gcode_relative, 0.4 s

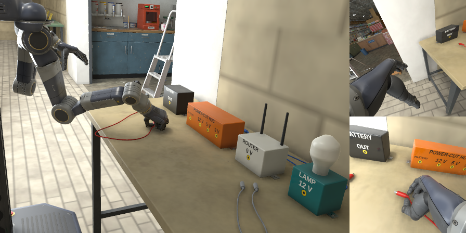R 529 -291 -3, 11 44 -89, 97 -24 0, 6, tips 18 32 106, 18 62 108, 7 44 74, -10 40 66, -21 39 60. L 309 329 151, 22 -32 -92, -97 -9 -21, 96, tips 15 12 123, 21 -106 124, 4 -106 125, -13 -107 122, -28 -104 102. Base. Camera 0 -1512 499, 43 85 -32, 90 -43 7

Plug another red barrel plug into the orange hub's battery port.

T1 G91 G1 X1.0 Y-0.4 Z-1.7 A0.0 B0.0 C0.0 S0.5
T1 M100 (thumb) 0.4 3.4 -0.5
T1 M100 (index) 1.2 -4.9 -0.5
T2 G91 G1 X-0.4 Y0.2 Z0.1
